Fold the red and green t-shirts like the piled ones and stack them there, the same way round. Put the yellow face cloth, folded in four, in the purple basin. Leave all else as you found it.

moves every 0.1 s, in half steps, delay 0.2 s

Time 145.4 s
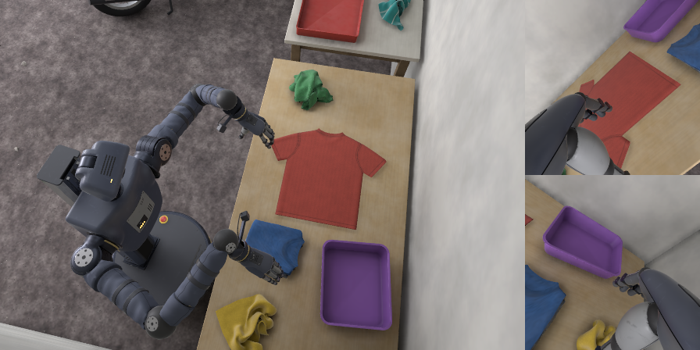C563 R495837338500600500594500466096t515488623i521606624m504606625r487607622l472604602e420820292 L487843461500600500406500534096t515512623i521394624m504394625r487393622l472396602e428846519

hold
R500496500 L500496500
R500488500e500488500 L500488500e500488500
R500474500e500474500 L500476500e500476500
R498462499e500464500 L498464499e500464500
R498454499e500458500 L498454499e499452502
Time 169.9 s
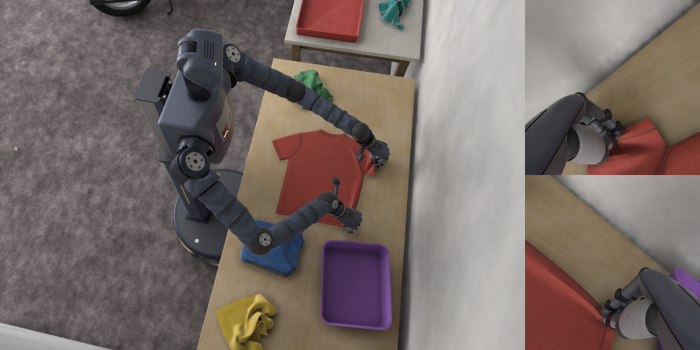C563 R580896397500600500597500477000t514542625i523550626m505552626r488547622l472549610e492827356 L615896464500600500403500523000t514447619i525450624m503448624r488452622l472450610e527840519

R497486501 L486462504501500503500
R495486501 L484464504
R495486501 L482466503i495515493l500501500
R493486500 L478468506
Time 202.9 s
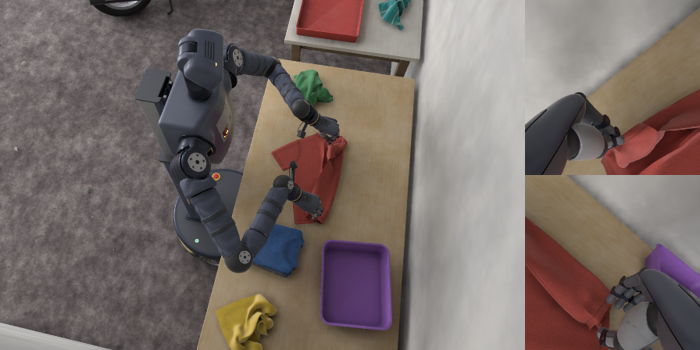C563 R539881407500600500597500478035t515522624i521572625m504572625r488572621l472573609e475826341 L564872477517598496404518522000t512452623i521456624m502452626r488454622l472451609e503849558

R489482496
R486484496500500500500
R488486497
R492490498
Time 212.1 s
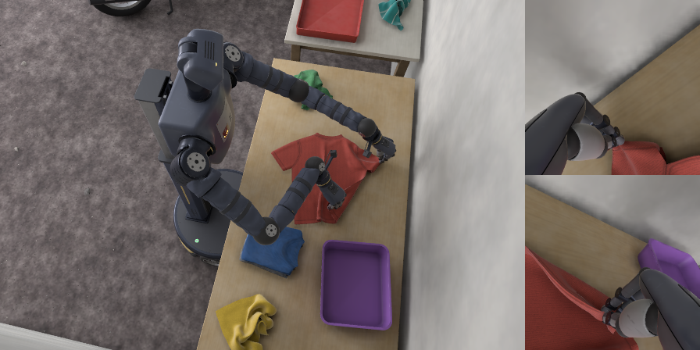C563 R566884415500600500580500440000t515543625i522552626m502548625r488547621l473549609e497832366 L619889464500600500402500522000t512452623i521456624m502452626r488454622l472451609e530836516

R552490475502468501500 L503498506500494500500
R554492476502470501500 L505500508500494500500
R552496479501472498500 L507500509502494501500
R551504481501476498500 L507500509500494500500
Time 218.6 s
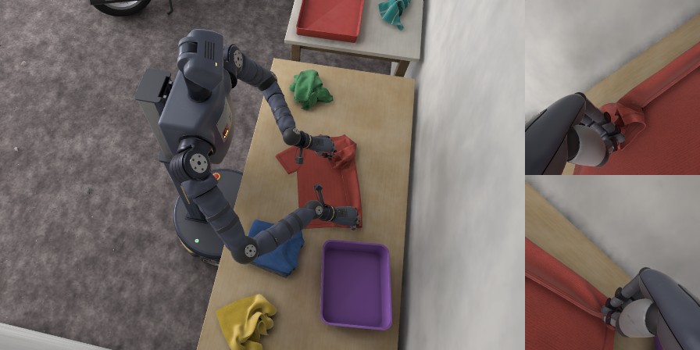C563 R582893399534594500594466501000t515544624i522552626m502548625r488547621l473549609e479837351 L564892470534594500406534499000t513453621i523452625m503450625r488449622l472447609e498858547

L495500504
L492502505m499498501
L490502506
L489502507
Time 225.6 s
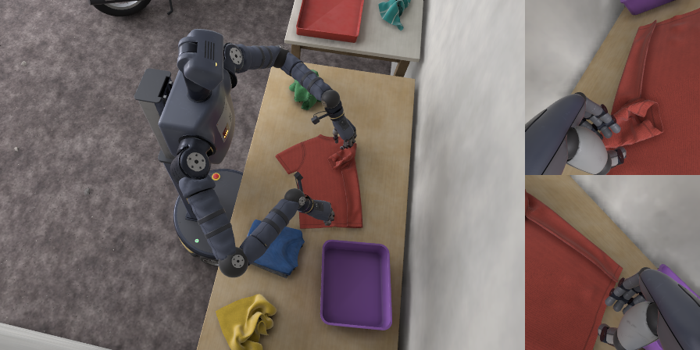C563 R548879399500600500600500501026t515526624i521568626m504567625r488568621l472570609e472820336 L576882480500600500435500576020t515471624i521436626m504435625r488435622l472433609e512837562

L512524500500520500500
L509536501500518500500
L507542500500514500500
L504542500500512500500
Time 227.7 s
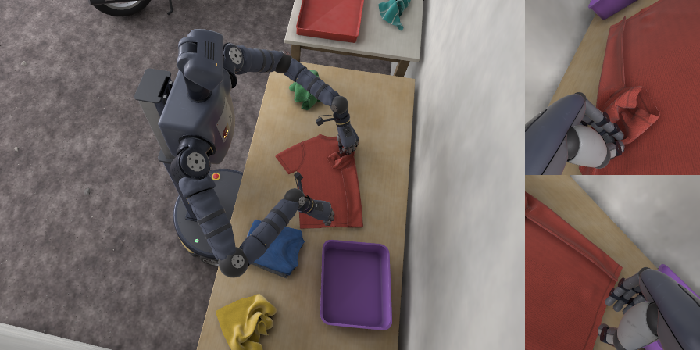C563 R548879399500600500600500501026t515526624i521568626m504567625r488568621l472570609e472820336 L580895480499600500455499589000t515462625i521449626m504447626r488447622l472446609e514839557

Li499502499m500502499l500503500
Lt502482494i499508497m500504497
Lt504470486i498515493m501508495
Lt505462479i497521490m501511494
Lt505464480
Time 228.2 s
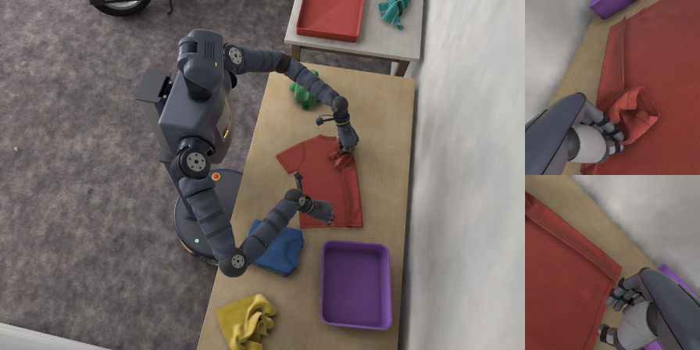C563 R548879399500600500600500501026t515526624i521568626m504567625r488568621l472570609e472820336 L580895480499600500455499589000t514460626i521450626m504450626r488453622l472451609e514839557

hold
Lt507468482
Lt507472484
hold
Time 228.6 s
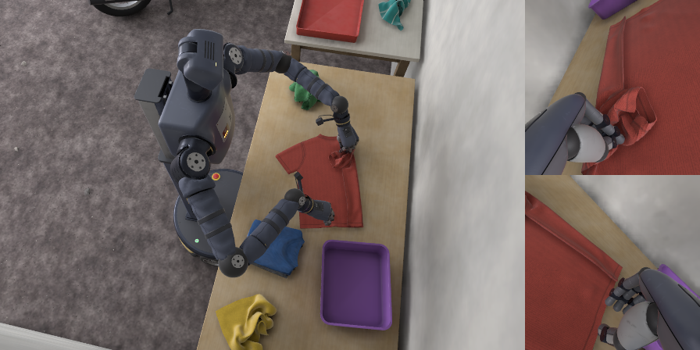C563 R548879399500600500600500501026t515526624i521568626m504567625r488568621l472570609e472820336 L580895480499600500455499589000t512451622i521455624m502450626r488453622l472451609e514839557

hold
L499496502
L496492502
L494486503498500499500
L490484506
L486488508e494490518
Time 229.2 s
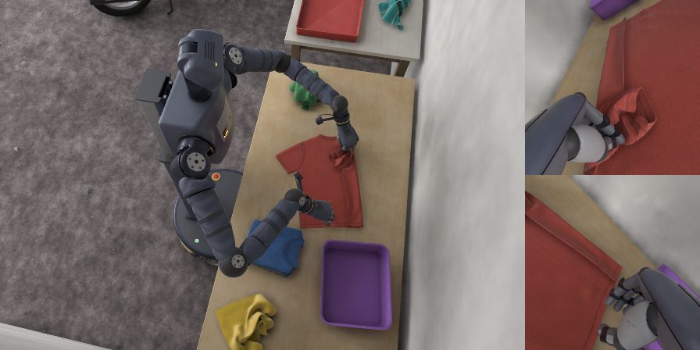C563 R549879399500600500600500501026t515526624i521568626m504567625r488568621l472570609e472820336 L580894480499600500455499589000t512451622i521455624m502450626r488453622l472451609e514839557

L484496511500498500500e493490519
L481498512
L477500512500496500500
L477500512500496500500
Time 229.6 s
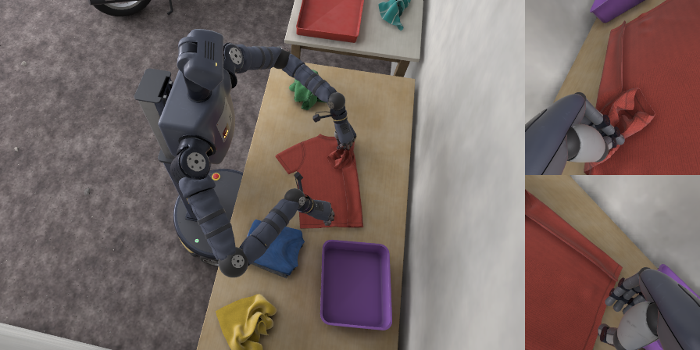C563 R548879399500600500600500501026t515526624i521568626m504567625r488568621l472570609e472820336 L577892482500600500454500589000t512451622i521456624m502450625r488453622l472451609e513837561

L479500513500496500500
L481504509
L484508507
L490510506
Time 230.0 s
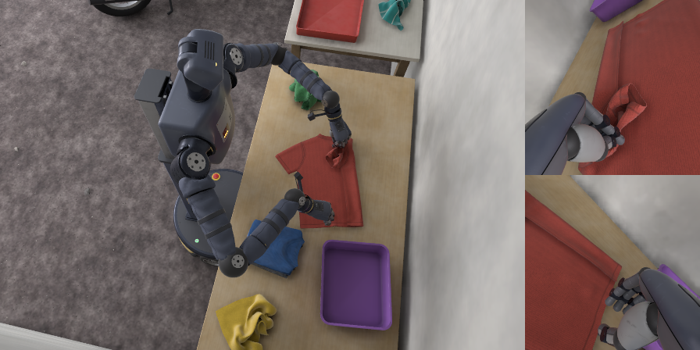C563 R548879399500600500600500501026t515526624i521568626m504567625r488568621l472570609e472820336 L572892485500600500452500588000t512450622i521456624m502450625r488453622l472451609e509836565

L492508502
L496504500
hold
hold
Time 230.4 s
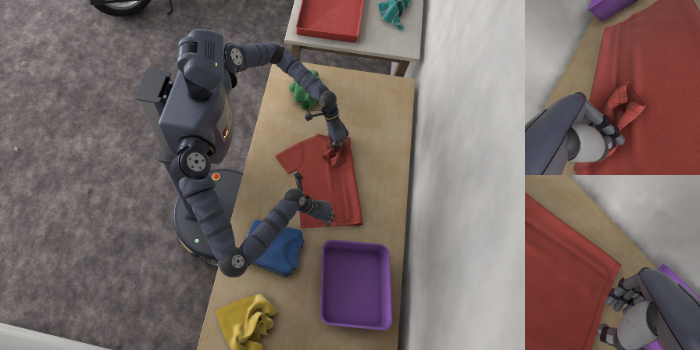C563 R549879399500600500600500501026t515526624i521568626m504567625r488568621l472570609e472820336 L570894486500600500452500588000t512450622i521456624m502450625r488453622l472451609e507837567

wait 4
L499500502
Lt506483491i498508496m503506497r499496500l499496501
Lt504504500i500494501m502494500r499491501l499488501
L502500501t503520502i501485501m501487500r499483500l500482500
Lt505522503i501480502m501485500r500487500
L500500500500502500500t504522505i501481503m500488501r501493499l501493499
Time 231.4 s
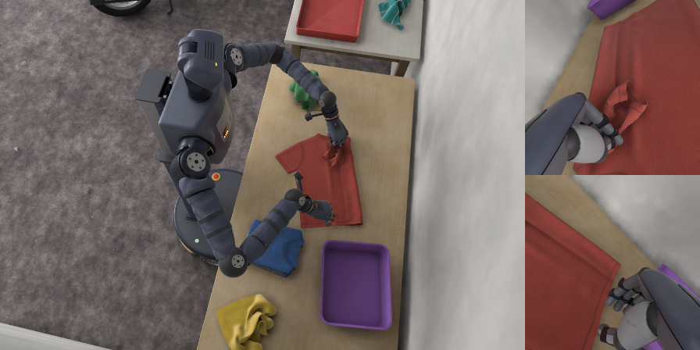C563 R549879399500600500600500501026t515526624i521568626m504567625r488568621l472570609e472820336 L569894486500600500451500587000t510450621i519455624m503449625r487449622l472447610e507837567

Lt503513502i500488502m501495500r501494500l501496500
L502500501i500496500l500498500
L502500501r500497500
hold
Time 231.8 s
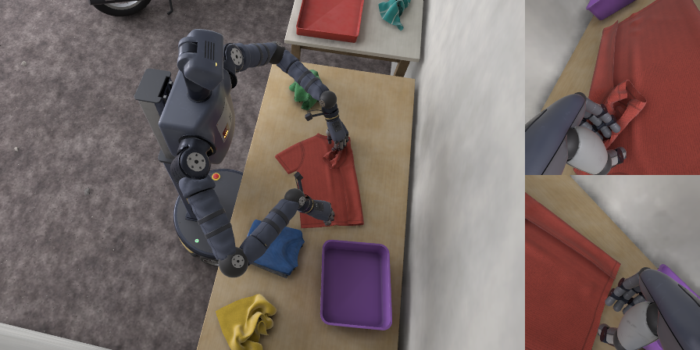C563 R549879399500600500600500501026t515526624i521568626m504567625r488568621l472570609e472820336 L570894486500600500452500588022t515472624i521435626m504434626r488435622l473432609e508837567

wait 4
R493500500 L499488502i500499500m500499500r500499500l500499500
R487502499 L497474501500498500500
R483502497 L496462500500494500500m500499500
R479502497 L492456498500492500500
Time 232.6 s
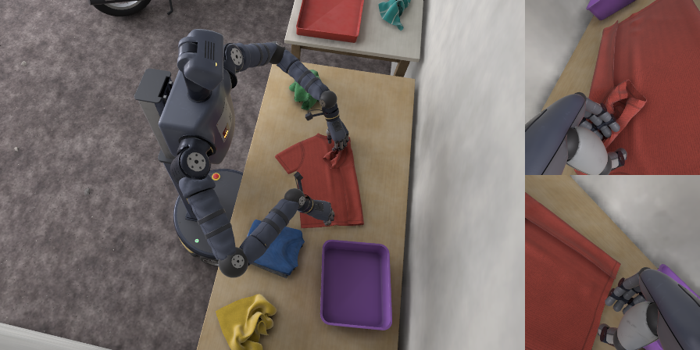C563 R548879399500600500600500501026t515526624i521568626m504567625r488568621l472570609e471820336 L570893486500600500452500588024t515473624i521434625m504434625r488433622l472431609e508836567

R479504497 L480456495500488500500
R482504499 L467462492500482500500
R484504500499500502500 L448468490500476500500
R487506499 L433472484500472500500
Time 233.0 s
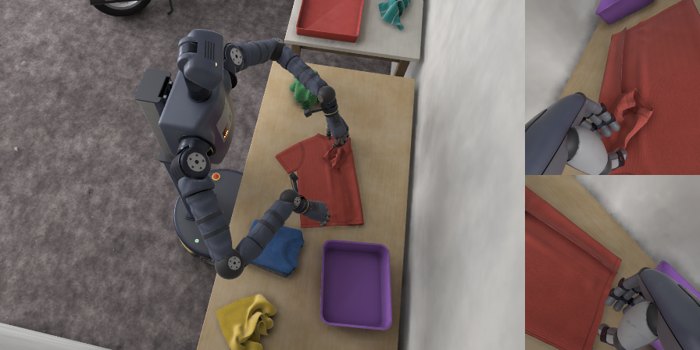C563 R544880398501600500600499501026t515526624i521568626m504567625r488568621l472570609e468820335 L568884486500600500447500585025t515473624i521433625m504433625r488432622l472431609e507834570

R487506499 L422480482500470500500
R488506500 L421484481500470500500
R489506498 L425490481502472501500
R489506498 L430498484501472503500
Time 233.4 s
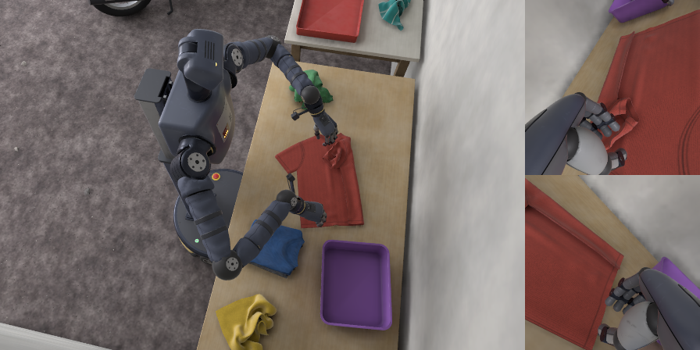C563 R541881398500600500600500501026t515526624i521568626m504567625r488568621l472570609e467820334 L556879483500600500433500574025t515473624i521433625m504433625r488432622l472431609e502835573

R488506500 L434504487499474502500
R490506501 L434506487500476500500
R491506499 L433508488502476501500
R489506498 L433514488502476501500
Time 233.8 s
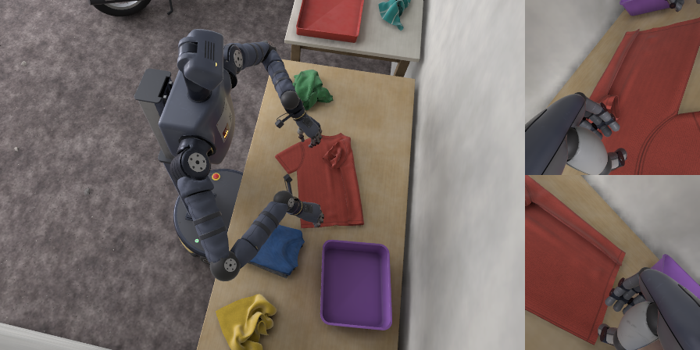C563 R539882398500600500600500501026t515526624i521568626m504567625r488568621l472570609e465821334 L540877480500600500419500558025t515473624i521433625m504433625r488432622l472431609e497841571

R489508498 L433518488500476500500
R491508499 L433520488500476500500
R493506500 L439522490502478501500
R493506500 L447524492502482501500e465528477
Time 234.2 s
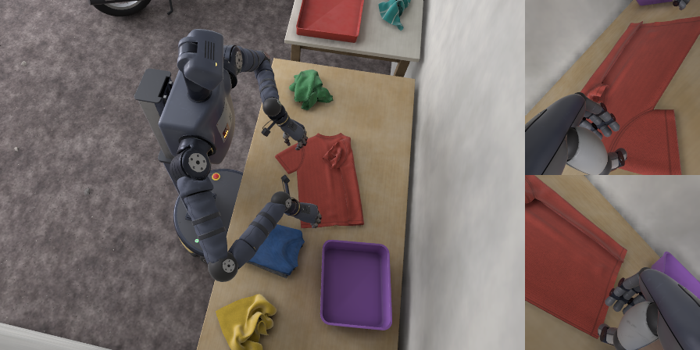C563 R536884398500600500600500501026t515526624i521568626m504567625r488568621l472570609e464821333 L526879478500600500409500542025t515473624i521433625m504433625r488432622l472431609e489850566

R496506500 L461522496500486500500e473518487
L474516496500492500500e478514490
L487508499500496500500e488508493
R500500500 Le497500498
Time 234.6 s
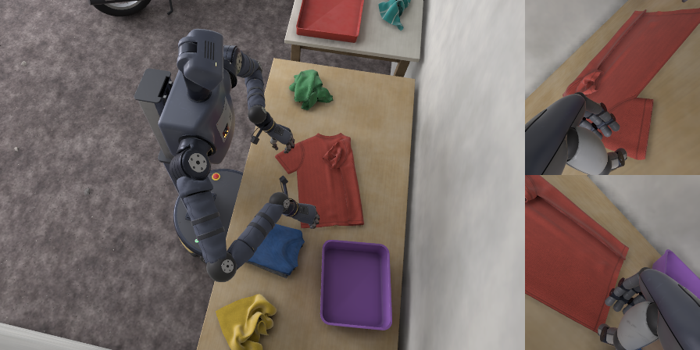C563 R535885398500600500600500501026t515526624i521568626m504567625r488568621l472570609e463821333 L512885476500600500404500527025t515473624i521433625m504433625r488432622l472431609e481857561

hold
hold
R500504500 L501504498
R500508500 L501510498
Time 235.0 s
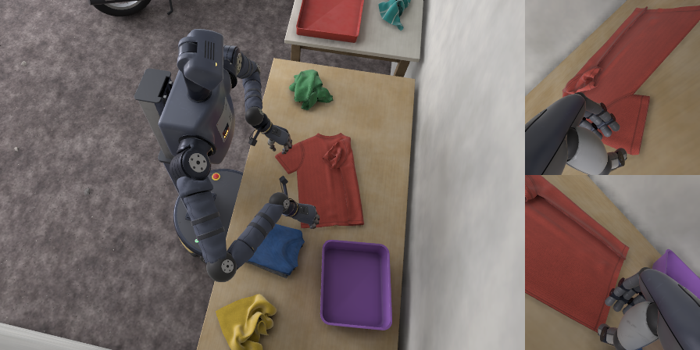C563 R535886398500600500600500501026t515526624i521568626m504567625r488568621l472570609e463822333 L511886476500600500403500525025t515473624i521433625m504433625r488432622l472431609e479858560

R502514501 L499514497
R502520501 L500518500
R502526501 L501524498502500501500
R502528501 L501528498
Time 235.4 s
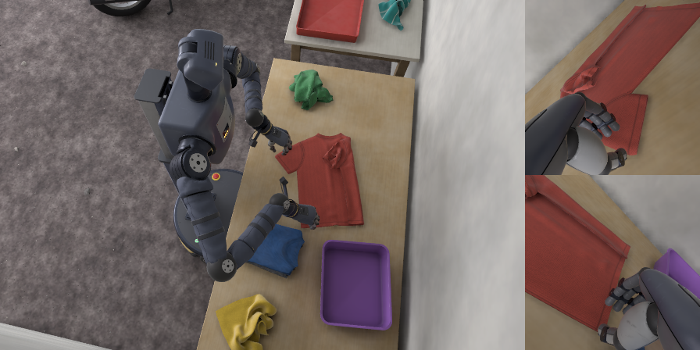C563 R535888398500600500600500501026t515526624i521568626m504567625r488568621l472570609e463822334 L511888475500600500403500525025t515473624i521433625m504433625r488432622l472431609e479858561

R502524501 L501526498
R500522500e503504502 L501522498
R502516501501500498500 L501516498
R502510501 L501510498
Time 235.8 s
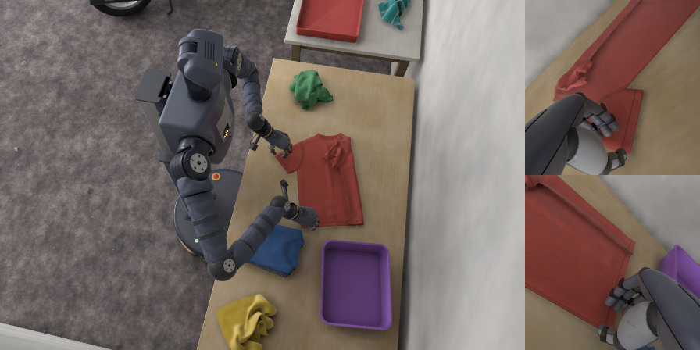C563 R535893398500600500600500501026t515526624i521568626m504567625r488568621l472570609e463825335 L511894475500600501403500525025t515473624i521433625m504433625r488432622l472431609e478858561

R500506500
L500502500
hold
hold
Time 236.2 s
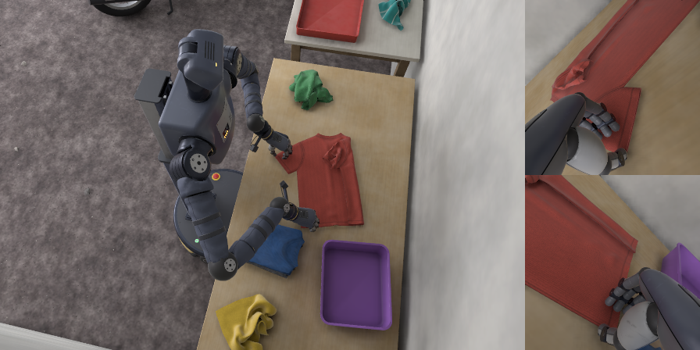C563 R536896398500600500600500501026t515526624i521567626m504567625r488568621l472570609e463826335 L511896475500600501403500525025t515473624i521433625m504433625r488432622l472431609e477859561

hold
R500502500 L500502500
L500506500
R500502500 L500508500
R500504500 L499508502m500499500
hold
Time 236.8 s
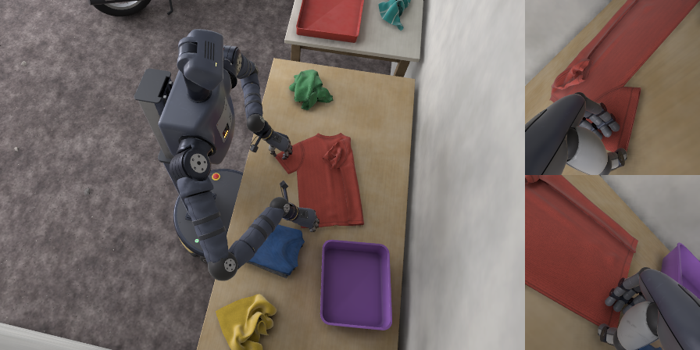C563 R536896398500600500600500501026t515526624i521567626m504567625r488568621l472570609e463826335 L511896475500600500403500525025t515473624i521434625m504434625r488432622l472431609e477858561

R500504500 Li500499501
Li500498501
Lm500498501
R500506500m500501501
Li501498500
R500506500501500503500 L500506500
Ri500501500 Li501498500
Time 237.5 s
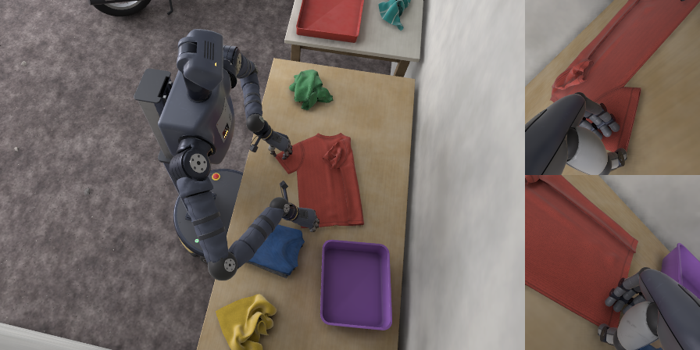C563 R536896398501600500600499501026t515526624i521567625m504567625r488568621l472570609e463826335 L511896475501600500403501525025t515473624i521433625m504433625r488432622l472431609e477858561

L500506500
Rm499502501 Li500498501
hold
Lm499498501
R498506499m500503501
hold
Rt500504500i500497500m500497501r500497500l500495500 Lt500497501i500503501m500503501r500504500l500505500
R500506500i500496500m500495500r500496500 L502506501t500496500i500505500m500504500r500505500
R503506499t500504500i500495500r500496500l500494500 Lt500496500i500506500m501505500r500505500l500506500
